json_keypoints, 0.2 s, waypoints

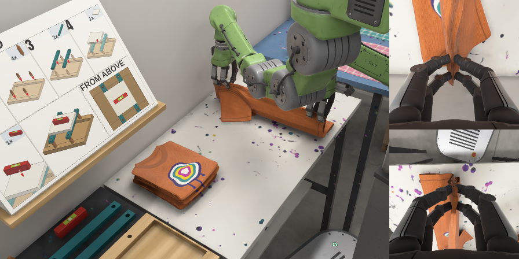R 250 -52 895, 3 3 -100, -27 96 2, 0, tips 18 -7 147, 18 8 147, -18 7 146, -18 -10 146. L 598 43 896, 2 1 -100, -26 96 0, 1, tips 19 5 147, 18 -12 147, -18 -10 147, -18 8 147. Base. Camera -402 846 1735, 65 -42 -63, -60 -80 -8
{"right": {"points": [246.5, -55.7, 1014.9, 252.6, -61.3, 894.7, 247.3, -42.0, 895.2], "thumb": [18.0, -7.4, 146.7], "index": [18.4, 8.5, 147.1], "middle": [-18.4, 6.6, 146.3], "ring": [-18.4, -9.9, 146.2]}, "left": {"points": [595.3, 42.2, 1015.5, 594.9, 53.2, 895.5, 600.4, 32.9, 895.5], "thumb": [18.8, 5.4, 147.1], "index": [18.4, -11.5, 147.1], "middle": [-18.4, -9.8, 147.2], "ring": [-18.4, 7.6, 147.4]}, "base": [0.0, 0.0, 0.000]}

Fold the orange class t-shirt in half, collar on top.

{"right": {"points": [253.4, -64.1, 1027.7, 256.4, -74.0, 907.8, 251.1, -54.7, 907.7], "thumb": [18.2, 16.8, 132.6], "index": [18.4, -26.1, 124.9], "middle": [-18.4, -27.3, 124.4], "ring": [-18.4, 23.8, 125.3]}, "left": {"points": [601.2, 30.8, 1028.6, 598.8, 40.8, 908.7, 604.1, 21.5, 908.6], "thumb": [18.6, -18.9, 132.6], "index": [18.4, 24.0, 125.6], "middle": [-18.4, 26.2, 125.2], "ring": [-18.4, -28.4, 124.4]}, "base": [-0.6, 0.2, 0.000]}
